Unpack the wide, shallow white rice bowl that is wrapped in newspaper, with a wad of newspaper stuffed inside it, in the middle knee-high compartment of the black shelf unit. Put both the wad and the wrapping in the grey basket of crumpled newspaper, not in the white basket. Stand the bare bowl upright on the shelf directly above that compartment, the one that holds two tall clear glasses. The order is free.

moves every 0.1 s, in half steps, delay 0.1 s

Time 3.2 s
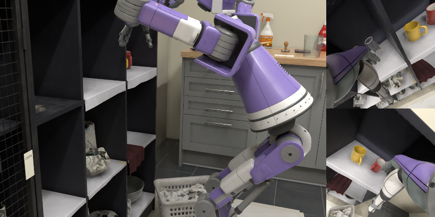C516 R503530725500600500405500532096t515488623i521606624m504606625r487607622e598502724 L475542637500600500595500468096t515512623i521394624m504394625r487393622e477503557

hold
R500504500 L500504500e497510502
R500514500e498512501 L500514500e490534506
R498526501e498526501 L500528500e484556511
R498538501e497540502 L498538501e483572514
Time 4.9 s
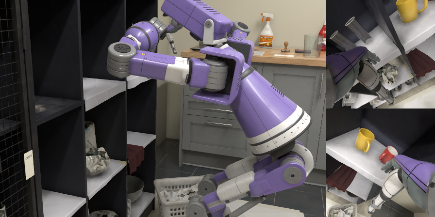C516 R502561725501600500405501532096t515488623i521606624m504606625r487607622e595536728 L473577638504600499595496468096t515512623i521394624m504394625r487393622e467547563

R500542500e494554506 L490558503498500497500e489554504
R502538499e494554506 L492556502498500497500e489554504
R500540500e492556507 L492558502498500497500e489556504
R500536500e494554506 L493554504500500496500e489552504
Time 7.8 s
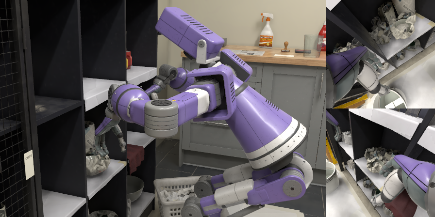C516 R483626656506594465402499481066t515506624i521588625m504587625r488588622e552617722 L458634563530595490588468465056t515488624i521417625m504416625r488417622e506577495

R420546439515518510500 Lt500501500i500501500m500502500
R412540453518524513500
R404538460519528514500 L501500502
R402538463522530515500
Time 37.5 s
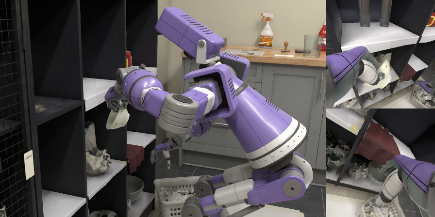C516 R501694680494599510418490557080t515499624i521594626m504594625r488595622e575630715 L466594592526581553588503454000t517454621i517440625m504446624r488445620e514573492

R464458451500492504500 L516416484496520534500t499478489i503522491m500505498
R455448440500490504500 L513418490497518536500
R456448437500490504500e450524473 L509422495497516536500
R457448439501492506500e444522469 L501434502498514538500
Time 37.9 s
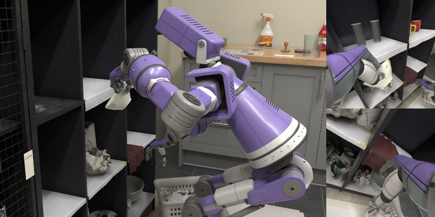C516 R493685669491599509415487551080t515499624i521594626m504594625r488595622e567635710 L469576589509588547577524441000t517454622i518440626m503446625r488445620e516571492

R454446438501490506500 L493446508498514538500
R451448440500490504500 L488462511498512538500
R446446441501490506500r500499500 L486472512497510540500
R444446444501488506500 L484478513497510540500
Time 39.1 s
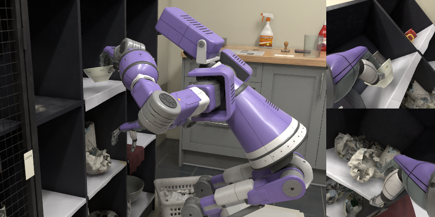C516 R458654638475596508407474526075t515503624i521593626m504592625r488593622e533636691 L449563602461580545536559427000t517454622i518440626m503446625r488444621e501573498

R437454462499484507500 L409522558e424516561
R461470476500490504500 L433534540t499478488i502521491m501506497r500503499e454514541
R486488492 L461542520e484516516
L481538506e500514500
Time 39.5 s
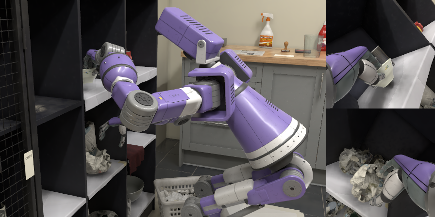C516 R447646632471595506406470518076t515502624i521592626m504592625r488593622e523631687 L433569612461580545536558427000t518455622i523441626m504445625r487443621e486576509

L494532501t498476487i495516493r501507497e506510494
L499526498e508506493
L502522499
L500514500i499518492
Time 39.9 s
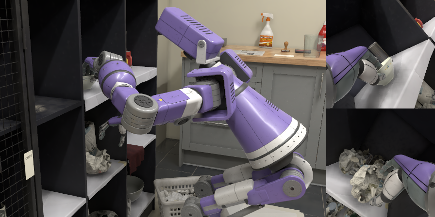C516 R447646632470595506406470518076t515502624i521592626m504592625r488593622e523631687 L432575612461580546536559428000t518455622i520441626m504446625r488444621e487578509

hold
Lr501503499
hold
hold
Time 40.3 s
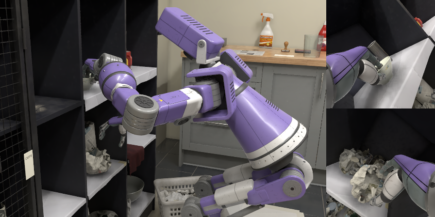C516 R447646632470595506406470518076t515502624i521592626m504592625r488593622e523631687 L432577612461580546536559428000t518456622i522441626m504446625r488444620e487579509

hold
hold
hold
hold
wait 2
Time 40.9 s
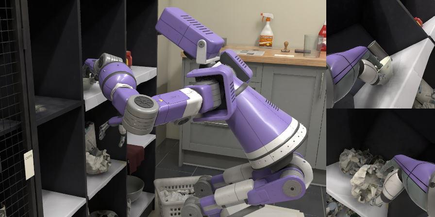C516 R447646632470595506406470518076t515502624i521592626m504592625r488593622e523631687 L432577612461580546536559428000t518456622i523441626m504446625r488444620e487579509

hold
hold
hold
hold
hold
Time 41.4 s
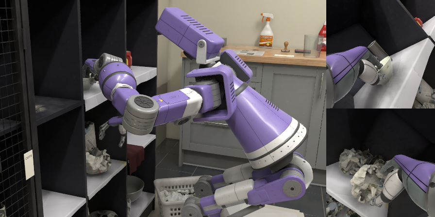C516 R447646632470595506406470518076t515502624i521592626m504592625r488593622e523631687 L432577612461580546536559428000t518456622i523441626m504446625r488444620e487579509

hold
hold
hold
hold
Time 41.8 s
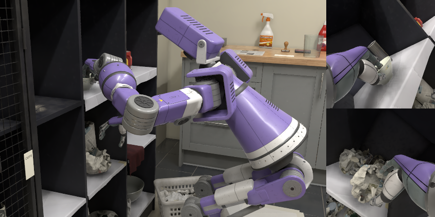C516 R447646632470595506406470518076t515502624i521592626m504592625r488593622e523631687 L432577612461580546536559428000t518456622i523441626m504446625r488444620e487579509

hold
hold
Lt500476487i497519492
hold
L500500500
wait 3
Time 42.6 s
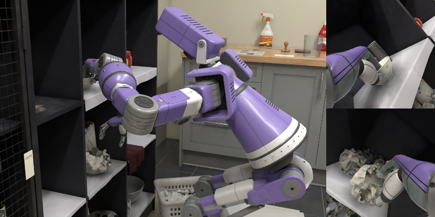C516 R447646632470595506406470518076t515502624i521592626m504592625r488593622e523631687 L432577612461580546536559428000t518455622i519441625m504446625r488445620e487579509

hold
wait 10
R493530499 L500502500
R487560501500502500500t500501500r500499500 L500506500t500482491i501514495m500504498
R485576502i500499500m500499500 Lt500494497i501505498m500501499r500501500
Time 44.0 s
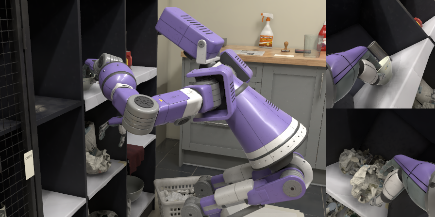C516 R447648632470595505406470518076t515502624i521592626m504592625r488593622e523631686 L432577612461580546536559428000t518455622i519441625m504446625r488445620e487579509

R487570501t500503500i500498500m500497500r500497500e515514494 Lt500501500i500499500m500499500r500499500
R489566501t500504500m500499500r500497500e513512495 Lt500501500i499499500m500499500r500498500
R494558501t500513500i500494500m500496500r500495500e513512495 Lt500502500i499498500m500498500r500498500
R496554500t500504500i500496500m500496500e512512493 Lt500502500i499498500m500498500r500497500
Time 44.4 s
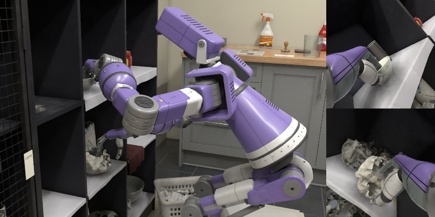C516 R444663632470595506406470518072t515504624i521591626m504590625r488590622e527635685 L432577612461580546536559428000t518457622i519439626m504445625r488443621e487579509

R496550500t500502500i500499500m500499500r500496500e510510494 Lt499507501i500495500m500493500r500494500
R498532501t500497500i500499500m500498500r500499500 Lt498515502i501490500m500488501r500490500
R498512501 L500500500t498515502i502493500r499490501
Lt498511501m500493500
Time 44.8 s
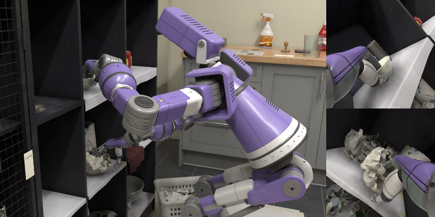C516 R443673632470595506406470518064t515509624i521587626m504588625r488586622e529637684 L432577612461580546536559428013t517464623i518434626m504438625r488437621e487579509

Rt500502500i500498500m500498500r500497500 Lt499506501i502500500
Rt500505500i500496500m500495500r500495500
Ri500496500
Rt500504500i500495500m500495500r500495500
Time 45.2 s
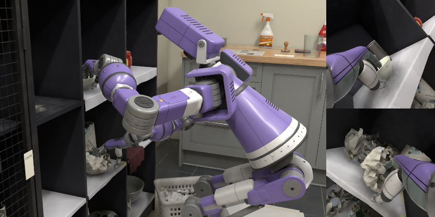C516 R443673632470595506406470518060t515510624i521585626m504585625r488584622e529637684 L432577612461580546536559428030t515475625i521430626m504431625r487431622e487579508

Rt500504500i500495500m500495500r500495500
Ri500495500m500495500r500495500
Rt499504500i500495500m500495500r500495500
Rt499504500i500495500m500495500r500495500
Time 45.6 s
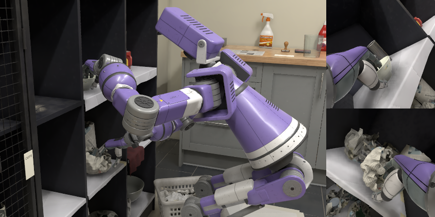C516 R443673632470595506406470518048t516515624i521579626m504578625r488578622e529637684 L432577612461580546536559428030t515476625i521430626m504431625r487431622e487579508

Rt500504500i500495500m500495500r500495500
Rt500504500i500494500m500495500r500495500
Rt500504500i500494500m500495500r500495500
Rt500504500i500494500m500495500r500495500
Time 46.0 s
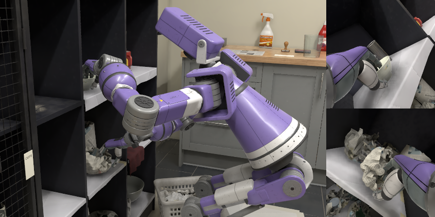C516 R443673632470595506406470518038t515520624i521572626m504572625r488572622e529637684 L432577612461580546536559428030t515476625i521430626m504431625r487431622e487579508

Rt500505500i500494500m500495500r500495500
Rt500505500i500494500m500495500r500495500
Rt500505500i500494500m500495500r500495500
Rt500505500i500494500m500495500r500495500
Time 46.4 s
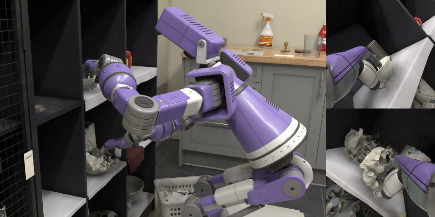C516 R443673632470595506406470518026t515525625i521565626m504566625r488565622e529637684 L432577612461580546536559428030t515476625i521430626m504431625r487431622e487579508

Rt500505500i500494500m500495500r500495500
Rt500505500i500494500m500495500r500495500
Rt500505500i500494500m500495500r500495500
Rt500505500i500494500m500495500r500495500
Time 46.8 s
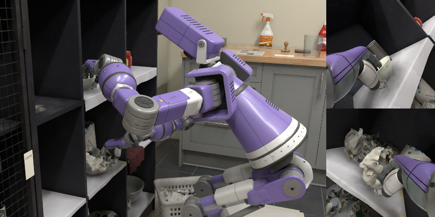C516 R443673632470595506406470518012t515531625i521557626m504559625r488559622e529637684 L432577612461580546536559428030t515476625i521430626m504431625r487431622e487579508

Rt500506500i500493500m500495500r500495500
Rt500506500i500493499m500495500r500495500
Rt500506500i500494498m500495500r500495500
Rt500506500m500495500r500495500
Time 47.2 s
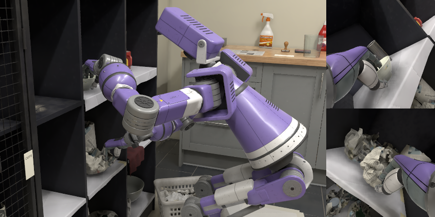C516 R443673632470595506406470518001t515536625i521551626m504554626r488553622e529637684 L432577612461580546536559428030t515476625i521430626m504431625r487431622e487579508

Rt500508500m500494500r500495500
Rt500509499
Rt501516494i499492497m500496497
Rt503529488i498483493m500491495
